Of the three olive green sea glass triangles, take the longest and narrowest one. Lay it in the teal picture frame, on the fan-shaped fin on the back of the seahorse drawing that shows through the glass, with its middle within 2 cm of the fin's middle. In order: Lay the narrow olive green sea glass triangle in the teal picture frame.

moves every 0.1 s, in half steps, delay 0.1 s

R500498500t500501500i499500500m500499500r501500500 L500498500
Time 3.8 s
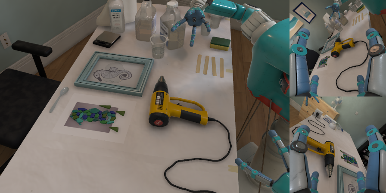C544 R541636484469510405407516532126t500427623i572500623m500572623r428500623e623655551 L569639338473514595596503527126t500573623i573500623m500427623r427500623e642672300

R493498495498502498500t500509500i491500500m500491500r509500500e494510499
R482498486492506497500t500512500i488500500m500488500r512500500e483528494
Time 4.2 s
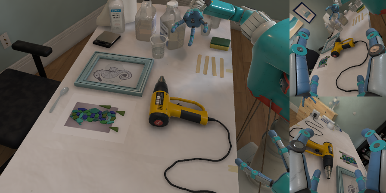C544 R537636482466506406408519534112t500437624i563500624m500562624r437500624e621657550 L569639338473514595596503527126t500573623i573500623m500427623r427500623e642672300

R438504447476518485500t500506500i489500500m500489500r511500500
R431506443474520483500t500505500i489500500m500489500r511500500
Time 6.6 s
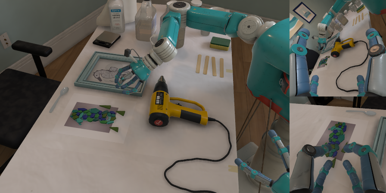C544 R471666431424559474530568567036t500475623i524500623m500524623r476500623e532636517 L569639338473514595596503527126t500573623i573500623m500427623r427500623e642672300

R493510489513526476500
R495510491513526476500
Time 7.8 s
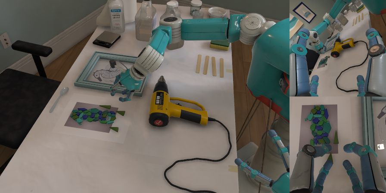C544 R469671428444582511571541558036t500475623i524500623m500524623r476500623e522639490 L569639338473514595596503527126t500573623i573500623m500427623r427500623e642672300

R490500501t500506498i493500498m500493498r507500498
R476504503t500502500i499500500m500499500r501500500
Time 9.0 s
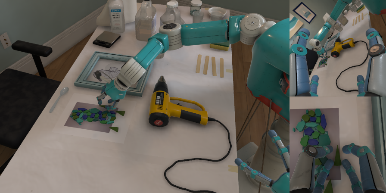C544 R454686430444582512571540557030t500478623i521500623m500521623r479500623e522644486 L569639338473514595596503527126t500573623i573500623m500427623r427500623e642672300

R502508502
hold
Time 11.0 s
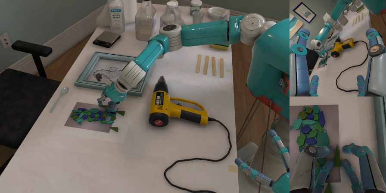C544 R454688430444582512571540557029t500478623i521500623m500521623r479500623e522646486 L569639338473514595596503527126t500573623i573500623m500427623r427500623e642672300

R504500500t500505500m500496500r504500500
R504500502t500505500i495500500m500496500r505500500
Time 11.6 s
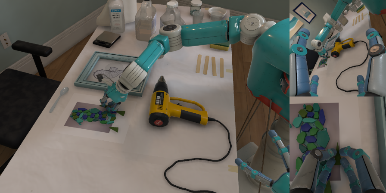C544 R455689430444582512571541557015t500488623i513500623m500516624r484500624e522646487 L569639338473514595596503527126t500573623i573500623m500427623r427500623e642672300

Rt500505500i495500500m500493499r507500499
Rt500505500i494500500m500492499r508500499
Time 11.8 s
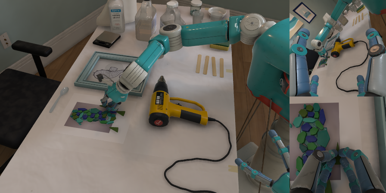C544 R456688430444582512571541557011t500491623i510500623m500515625r485500625e522646487 L569639338473514595596503527126t500573623i573500623m500427623r427500623e642672300

Rt500505500i494500500m500491499r509500499
Rt500506499i493500500m500490498r510500498
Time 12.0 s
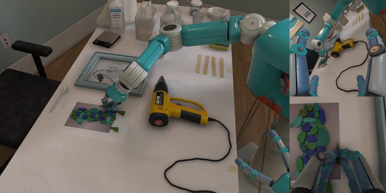C544 R456688430444582512571541557008t500493624i508500624m500515625r486500626e522646487 L570639338473514595596503527126t500573623i573500623m500427623r427500623e642672300

Rt500507499i491500500m500494497r512500497
Rt500504498i491500499m500490496r511500496
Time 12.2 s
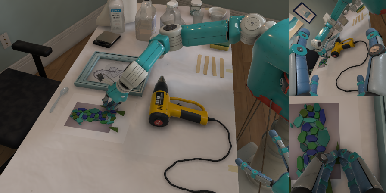C544 R456688430444582512571541557007t500494625i508500626m500514626r486500627e522646487 L570639338473514595596503527126t500573623i573500623m500427623r427500623e642672300

R500504502t500506497i491500494m500487494r513500494
R500498502t500506496
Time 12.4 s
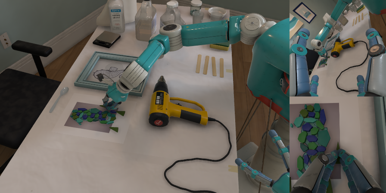C544 R456688430444582512571541557007t500494625i507500627m500515626r487500627e522646487 L570639338473514595596503527126t500573623i573500623m500427623r427500623e642672300

R500492502t500505496
R500484502
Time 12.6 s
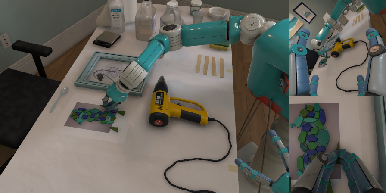C544 R456688430444582512571540557006t500495624i507500626m500515626r487500627e522646487 L569639338473514595596503527126t500573623i573500623m500427623r427500623e642672300

R500474502i492500495
R502468500
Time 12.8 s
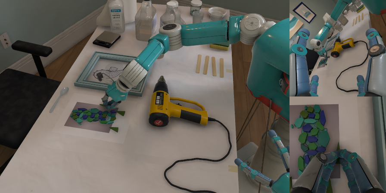C544 R456686430444582512571540557007t500495623i507500625m500515626r487500627e522645487 L569639338473514595596503527126t500573623i573500623m500427623r427500623e642672300

R502466500i493500496
R500468500t500503498i493500496
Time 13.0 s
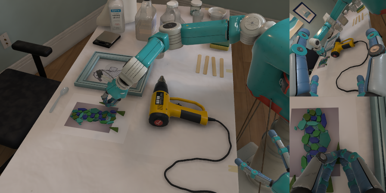C544 R456683430444582512571540557007t500495623i507500625m500515626r487500627e522644487 L569639338473514595596503527126t500573623i573500623m500427623r427500623e642672300

R500480502
Ri493500496
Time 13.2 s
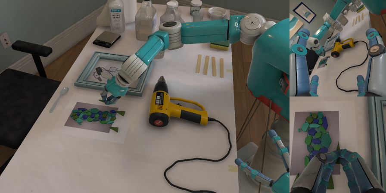C544 R456680430444582512571541557007t500495623i507500625m500515626r487500627e521642487 L569639338473514595596503527126t500573623i573500623m500427623r427500623e642672300

Rt500503497i494500496
hold
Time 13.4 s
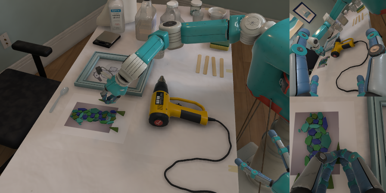C544 R456680430444582512571540557007t500495623i507500624m500515626r487500627e521642487 L569639338473514595596503527126t500573623i573500623m500427623r427500623e642672300

R502496502
R504490514
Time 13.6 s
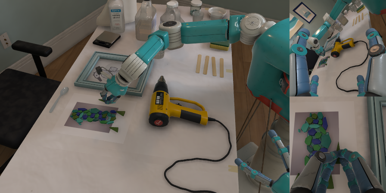C544 R456680430444582512571540557007t500495622i507500624m500515626r487500627e521642487 L569639338473514595596503527126t500573623i573500623m500427623r427500623e642672300

R505480530i495500497
R510472553500502500500
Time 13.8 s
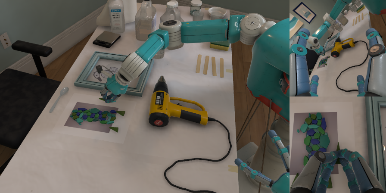C544 R456679432444582512571540557007t500495622i507500624m500515626r487500627e521642488 L569639338473514595596503527126t500573623i573500623m500427623r427500623e642672300

R514470571
R515472581500504498500t500502499
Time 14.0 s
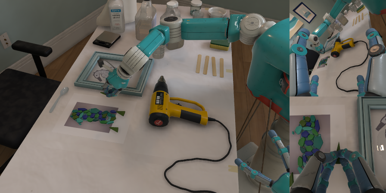C544 R457676438444582512572540557007t500495622i508500624m500515626r488500626e522640493 L569639338473514595596503527126t500573623i573500623m500427623r427500623e642672300

R514476587
R514480589500504498500
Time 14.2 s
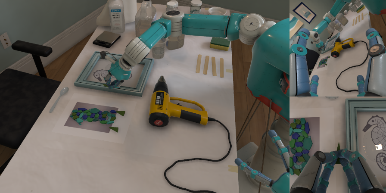C544 R459673447445582513573540555007t500494622i508500624m500515626r488500626e524637501 L569639338473514595596503527126t500573623i573500623m500427623r427500623e642672300

R516484591t500502498
R516488591500504498500i495500498
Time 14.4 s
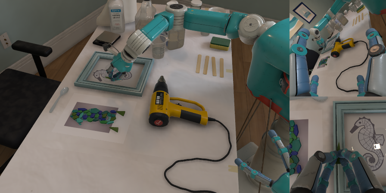C544 R460672457446583514574540554007t500494622i508500624m500515626r488500626e528634509 L569639338473514595596503527126t500573623i573500623m500427623r427500623e642672300

R516492591i496500498
R516498591500502498500
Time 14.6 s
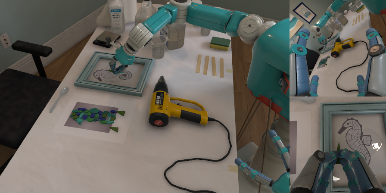C544 R462671467446583514575539553008t500494622i508500624m500515626r488500626e532630517 L569639338473514595596503527126t500573623i573500623m500427623r427500623e642672300

R516502589500504498500
R513506579
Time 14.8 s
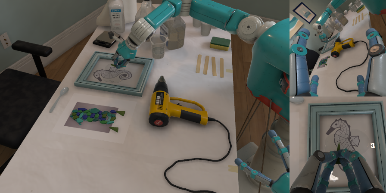C544 R464671477447583515576539553008t500494621i508500624m500515626r488500626e538625524 L569639338473514595596503527126t500573623i573500623m500427623r427500623e642672300

R509508565500502500500
R510508549500502500500
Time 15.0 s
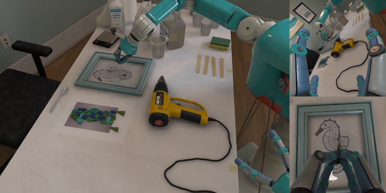C544 R466672486447584515576539552008t500494621i508500624m500515626r488500626e543620529 L569639338473514595596503527126t500573623i573500623m500427623r427500623e642672300

R508506533t500502499
R504502518
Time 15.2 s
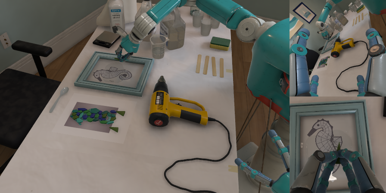C544 R467674490447584516577539551008t500494621i508500624m500515626r488500626e546615531 L569639338473514595596503527126t500573623i573500623m500427623r427500623e642672300

R501500506
hold
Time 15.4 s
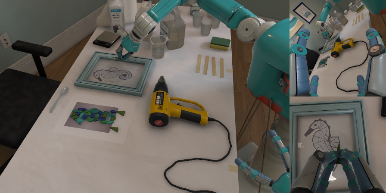C544 R467674492447584516577539551008t500494622i508500624m500515626r488500626e547614532 L569639338473514595596503527126t500573623i573500623m500427623r427500623e642672300

hold
R488502499i497500498
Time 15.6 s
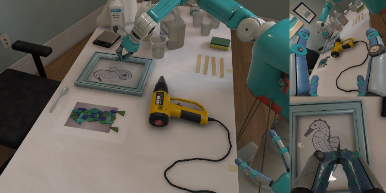C544 R467674492447584516577539551008t500494622i508500624m500515626r488500626e547614532 L569639338473514595596503527126t500573623i573500623m500427623r427500623e642672300

R474512499
R462526500
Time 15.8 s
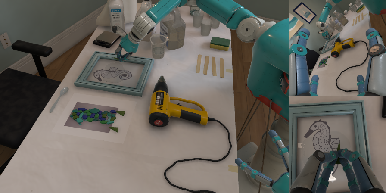C544 R465675491447584516577539551008t500494622i508500623m500515626r488500626e547615531 L569639338473514595596503527126t500573623i573500623m500427623r427500623e642672300

R458534501t500501498
R470532499
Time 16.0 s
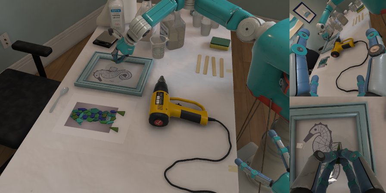C544 R460678492448584516577539551008t500494622i508500623m500515626r488500626e544620530 L569639338473514595596503527126t500573623i573500623m500427623r427500623e642672300

R486528500500500500500
R496518500
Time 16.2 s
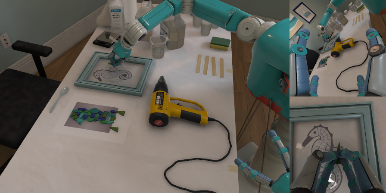C544 R457682491448584516577538551008t500493621i508500623m500515626r488500626e542624528 L569639338473514595596503527126t500573623i573500623m500427623r427500623e642672300

R500512502
R502508502
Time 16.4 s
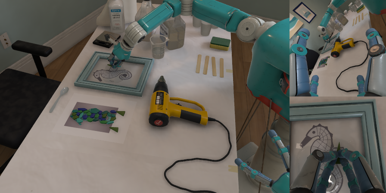C544 R457684491448584516577538551008t500493621i508500623m500515626r488500626e541626528 L569639338473514595596503527126t500573623i573500623m500427623r427500623e642672300

R502504500
hold
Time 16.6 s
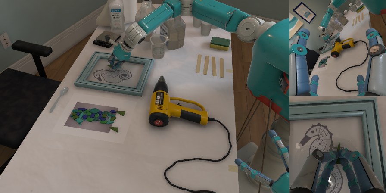C544 R457685491448584516577538551008t500493621i508500623m500515626r488500626e541627528 L569639338473514595596503527126t500573623i573500623m500427623r427500623e642672300

hold
hold
